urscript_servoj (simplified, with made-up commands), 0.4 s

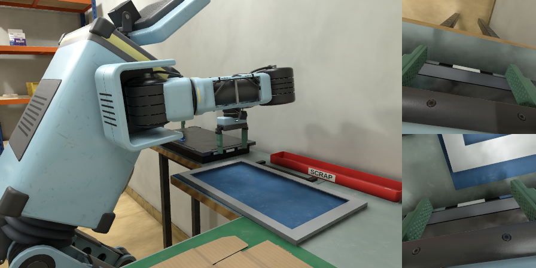R joints 126 22 -98 95 -87 86 -13, 513 -73 48, -1 -5 -100, -100 7 0, 110. L joints 124 60 -96 92 89 -87 -62, 546 397 48, 0 4 -100, 100 -7 0, 110. Torso joints 341. Base. Camera -221 -806 332, 61 77 -22, 78 -62 -2
right: servoj([2.2025, 0.3753, -1.7132, 1.6577, -1.5158, 1.4983, -0.2280])
right: rq_move(0)
left: servoj([2.1646, 1.0445, -1.6676, 1.5987, 1.5566, -1.5257, -1.0848])
left: rq_move(0)
set_torso([0.341])
set_base([0.000, 0.000, 0.0000])

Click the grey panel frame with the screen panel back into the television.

right: servoj([2.2477, 0.4325, -1.6909, 1.7114, -1.4725, 1.5013, -0.2359])
left: servoj([2.2278, 1.0582, -1.6736, 1.5891, 1.6124, -1.5562, -1.1148])
set_torso([0.339])
set_base([0.000, 0.000, -0.0005])
